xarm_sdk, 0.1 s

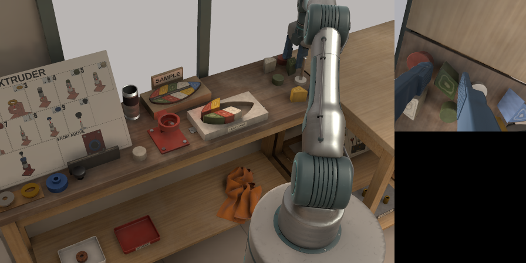R 417 -600 42, -1 1 -100, -97 25 1, 48. Base. Camera -193 740 1049, 45 -56 -69, -77 -64 2
arm.set_servo_cartesian([416.5, -600.4, 42.1, 179.4, 0.3, -104.7])
arm.set_gripper_position(455)
base.move(0.0, 0.0, 0.0)

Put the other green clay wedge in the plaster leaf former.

arm.set_servo_cartesian([418.2, -600.6, 38.1, 179.6, 0.0, -104.7])
arm.set_gripper_position(257)
